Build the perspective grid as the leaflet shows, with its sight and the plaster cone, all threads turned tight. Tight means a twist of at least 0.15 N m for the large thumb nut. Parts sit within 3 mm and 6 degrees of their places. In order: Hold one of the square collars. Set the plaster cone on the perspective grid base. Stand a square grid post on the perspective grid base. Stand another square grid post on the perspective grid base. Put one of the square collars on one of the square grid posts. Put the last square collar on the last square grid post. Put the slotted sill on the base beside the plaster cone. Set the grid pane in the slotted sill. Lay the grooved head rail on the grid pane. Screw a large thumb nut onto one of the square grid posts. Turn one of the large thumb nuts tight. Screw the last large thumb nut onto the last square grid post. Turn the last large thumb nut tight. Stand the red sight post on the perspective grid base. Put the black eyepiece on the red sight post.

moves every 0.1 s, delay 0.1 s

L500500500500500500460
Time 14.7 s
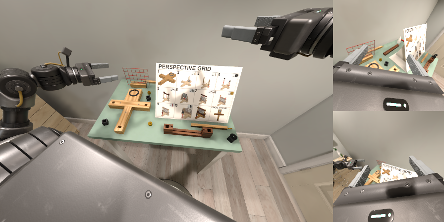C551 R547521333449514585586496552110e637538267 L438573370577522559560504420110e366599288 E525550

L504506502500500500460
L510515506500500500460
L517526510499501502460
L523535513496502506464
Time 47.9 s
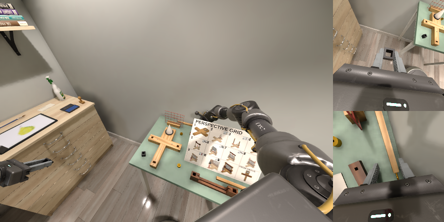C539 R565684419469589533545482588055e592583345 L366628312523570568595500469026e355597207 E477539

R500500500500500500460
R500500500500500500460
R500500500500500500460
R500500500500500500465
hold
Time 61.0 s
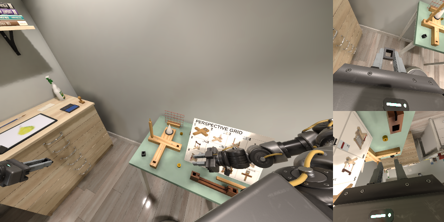C539 R543654327427563527465499406032e641571307 L366627312523569568595500469026e355597207 E477539

R549512473499501496500
R550512475499501496500
R551511478498501496500
R552511480498501496500
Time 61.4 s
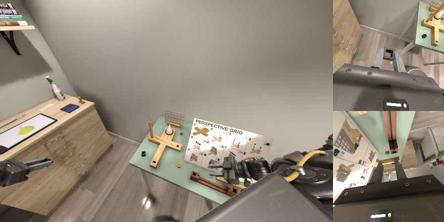C539 R563659316431567527464500407032e647562297 L366627312523569568595500469026e355597207 E477539

R553512482499501497500
R554512485e505487488
R553513488500500498500
R547514492500500499500
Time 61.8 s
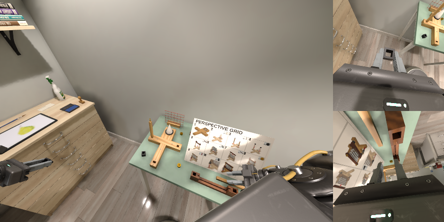C539 R586664309434570526463500407032e650554292 L366627312523569568595500469026e355597207 E477539

R541516494
R528517498
R514516500
R505510501
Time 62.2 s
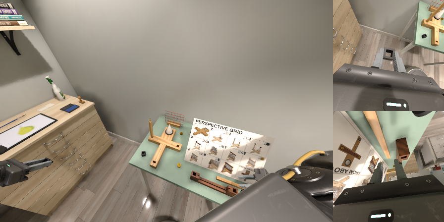C539 R600670307434570526463500407032e649556292 L366627312523570568595500469026e355597207 E477539

hold
R500500500
hold
hold
